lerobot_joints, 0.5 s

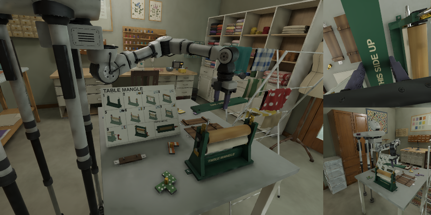R joints -21 109 94 93 77 85 -71, 742 -232 242, 10 3 -99, -1 -100 -3, 54. Torso joints 685. Base. Camera 211 -761 500, 36 85 -39, 93 -37 6
{"j1.pos": -21.2, "j2.pos": 109.1, "j3.pos": 93.6, "j4.pos": 93.5, "j5.pos": 76.9, "j6.pos": 85.2, "j7.pos": -70.7, "grip.pos": 49, "t1.pos": 685.2, "forward.pos": 0.0, "left.pos": 0.0, "turn_left.pos": 0.0}

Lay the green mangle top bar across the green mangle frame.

{"j1.pos": -9.5, "j2.pos": 108.1, "j3.pos": 88.2, "j4.pos": 87.6, "j5.pos": 74.0, "j6.pos": 92.1, "j7.pos": -78.6, "grip.pos": 40, "t1.pos": 685.0, "forward.pos": -0.1, "left.pos": -0.2, "turn_left.pos": 0.0}
